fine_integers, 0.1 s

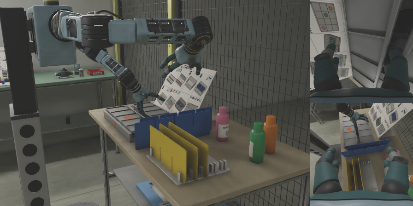R 423 -422 342, 13 75 -64, 98 -17 0, 112, tips 19 -66 131, 19 66 131, -19 66 131, -19 -66 131. L 501 -5 77, 62 -1 -79, -79 0 -62, 112, tips 19 67 131, 19 -66 131, -19 -66 131, -19 67 131. Base. Camera -138 -1371 525, 42 87 -27, 90 -44 -2
42288,-42166,34174,-18709,-15675,-8678,11170,1859,-6587,13115,1857,6573,13120,-1857,6571,13121,-1857,-6571,13121,50089,-508,7655,-18359,18459,-6407,11170,1856,6694,13073,1857,-6609,13104,-1857,-6610,13103,-1857,6711,13065,0,0,0

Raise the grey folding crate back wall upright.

42319,-42186,34169,-18710,-15671,-8677,11170,1859,-6583,13116,1857,6567,13123,-1857,6567,13123,-1857,-6567,13123,49682,-835,9207,-17338,17650,-7539,11170,1856,6612,13103,1857,-6616,13100,-1857,-6616,13100,-1857,6616,13100,-1,6,2
